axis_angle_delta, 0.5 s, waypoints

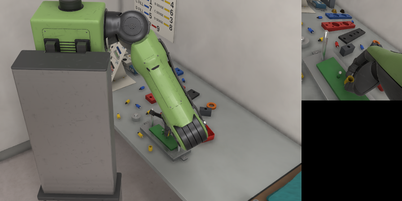R 264 -308 65, 9 19 -98, 90 -43 0, 10, tips 15 33 124, 24 58 126, 6 57 125, -10 43 56. Base. Camera -867 -221 1085, 80 -1 -60, 1 -100 2

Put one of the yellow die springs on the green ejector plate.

position: 0.0 0.0 -1.6; rotation: 0.15 -0.01 -0.99 0.5; gripper: 0.0; thumb: 0.2 1.2 -0.4; index: -0.2 -0.9 -0.3; middle: 0.0 -0.4 -0.1; ring: 0.0 0.0 0.0
base: 0.0 0.0 0.0
